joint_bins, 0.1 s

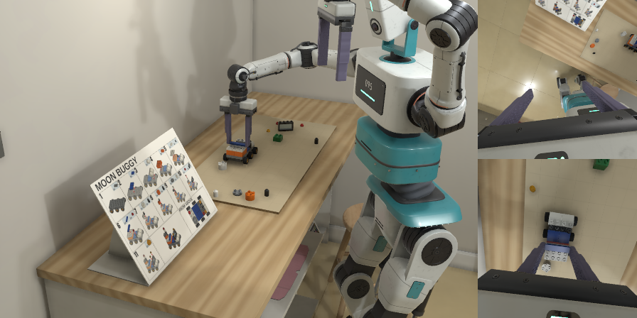R joints 71 72 -77 93 -96 85 -36, 446 -441 84, 0 1 -100, -84 54 0, 63. L joints 162 29 -118 85 148 -110 50, 330 174 530, 0 0 -100, 0 -100 0, 128. Torso joints 382. Base. Camera 818 1492 923, -17 -89 -42, -98 19 0

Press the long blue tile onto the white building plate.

127 127 127 127 127 126 128 114 128 128 128 128 128 128 128 255 128 128 128 128
